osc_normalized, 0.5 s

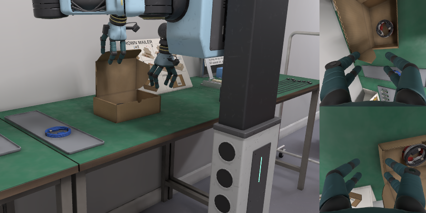R 398 -144 115, 10 3 -99, 19 98 5, 54, tips 19 -35 131, 19 35 131, -19 35 131, -19 -35 131. L 428 100 251, 39 -9 -92, -89 21 -40, 54, tips 18 35 131, 19 -36 131, -19 -36 131, -19 34 131. Base. Camera -609 901 426, 67 -69 -27, -71 -70 3

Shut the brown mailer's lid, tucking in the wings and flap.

[0.329, -0.202, 0.295, 0.181, 0.129, -0.643, 0.03, 0.000, 0.000, 0.000, 0.000, 0.000, 0.000, 0.000, 0.000, 0.000, 0.000, 0.000, 0.000, 0.174, 0.497, -0.272, 0.058, 0.308, -0.540, 0.03, 0.000, 0.000, 0.000, 0.000, 0.000, 0.000, 0.000, 0.000, 0.000, 0.000, 0.000, 0.000, 0.000, 0.000, 0.000]
